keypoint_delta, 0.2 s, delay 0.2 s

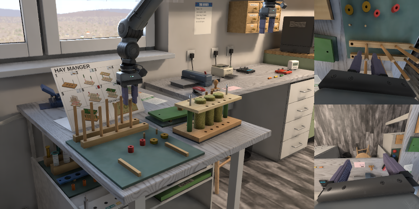R 604 101 1666, 0 100 0, -71 0 -71, 94. L -111 350 1152, 1 100 0, -85 1 -53, 30. Base. Camera 1253, 0 30 95, 100 0 0

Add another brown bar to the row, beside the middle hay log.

R500500500 L500500500525500516475500484 B500500500
